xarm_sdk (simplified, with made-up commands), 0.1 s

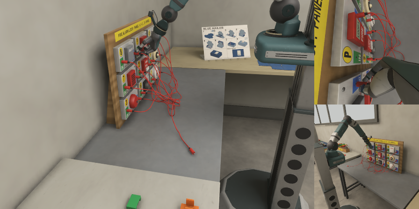R 694 151 1133, 71 57 -42, -5 -56 -83, 1, tips 14 37 124, 16 61 126, 7 45 63. Base. Camera 155 1236 1442, 34 -83 -45, -93 -36 -4
arm.set_servo_cartesian([694.2, 150.6, 1133.2, -117.0, -21.6, -40.6])
arm.set_gripper_position(10)
arm.move_thumb(14.4, 36.7, 124.4)
arm.move_index(15.8, 60.8, 125.7)
arm.move_middle(6.9, 45.0, 62.8)
base.move(0.0, 0.0, 0.0)

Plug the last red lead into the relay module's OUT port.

arm.set_servo_cartesian([695.0, 151.5, 1133.1, -116.8, -21.7, -40.7])
arm.set_gripper_position(50)
arm.move_thumb(14.4, 32.7, 124.4)
arm.move_index(15.3, 64.3, 125.7)
arm.move_middle(6.8, 44.9, 63.5)
base.move(0.1, 0.0, 0.0)
